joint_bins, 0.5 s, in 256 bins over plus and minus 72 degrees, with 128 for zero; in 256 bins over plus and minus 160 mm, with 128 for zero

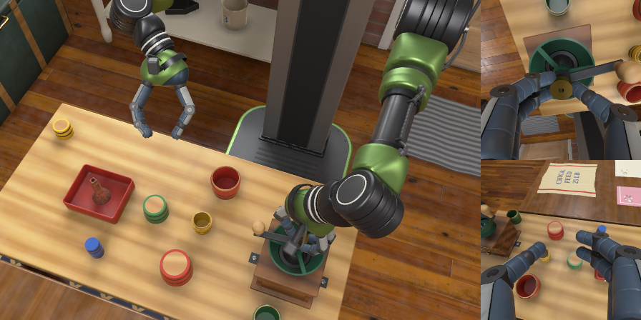R joints 21 -15 105 64 -83 28, 502 -205 265, 79 21 -57, 26 -97 0, 38, tips 0 -28 145, 12 27 146, -12 27 147. L joints -5 25 62 39 -95 79, 599 108 203, 2 1 -100, -28 -96 -1, 18, tips 0 20 144, 12 -14 146, -12 -15 146. Torso joints 840. Base. Camera 927 78 990, -49 -14 -86, -32 95 3

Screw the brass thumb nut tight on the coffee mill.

128 128 128 128 128 128 76 128 128 128 128 128 128 128 128 128 129 119 143 134 147 160 51 128 137 130 128 121 130 128 121 130 128 128 128 128
